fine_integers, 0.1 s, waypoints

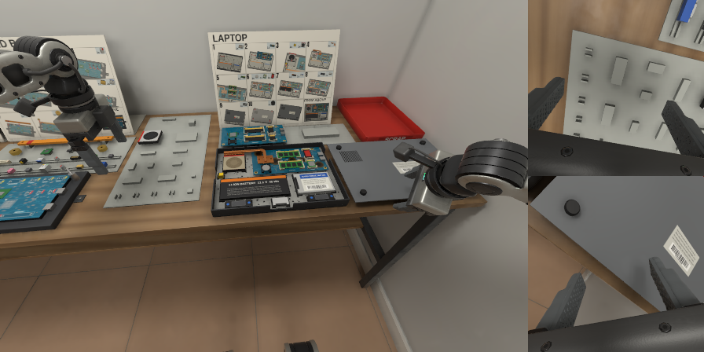R 401 -366 68, 51 -15 -85, 70 -50 51, 72. L 551 322 116, 1 0 -100, 100 0 1, 110. Base. Head -6 46. Camera 120 -8 441, 69 -7 -72, -10 -100 0
40148,-36606,6840,23626,12891,5467,7232,55111,32184,11604,22147,22232,64,11000,0,0,0,-984,7990

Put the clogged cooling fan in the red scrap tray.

40487,-33490,8071,26680,12196,2821,7232,55110,32148,11632,22212,22183,2,11000,0,4,0,-967,7980
